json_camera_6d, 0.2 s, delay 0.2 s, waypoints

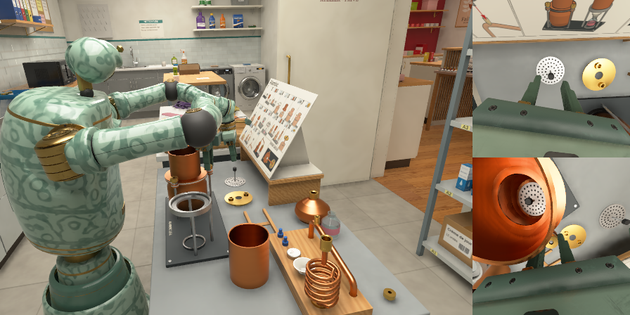R -97 26 1073, 3 93 36, 21 -36 91, 26. L -9 -5 1282, 18 92 35, -5 37 -93, 40. Base. Camera 582, -3 -93 -36
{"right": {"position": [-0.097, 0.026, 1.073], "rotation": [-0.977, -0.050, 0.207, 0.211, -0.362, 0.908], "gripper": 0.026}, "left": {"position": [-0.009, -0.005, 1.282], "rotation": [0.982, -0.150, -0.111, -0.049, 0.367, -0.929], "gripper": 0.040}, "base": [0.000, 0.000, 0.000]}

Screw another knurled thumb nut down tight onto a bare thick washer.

{"right": {"position": [-0.097, 0.026, 1.073], "rotation": [-0.975, -0.051, 0.214, 0.218, -0.363, 0.906], "gripper": 0.034}, "left": {"position": [-0.010, -0.005, 1.282], "rotation": [0.982, -0.150, -0.111, -0.049, 0.367, -0.929], "gripper": 0.040}, "base": [0.000, 0.001, 0.000]}
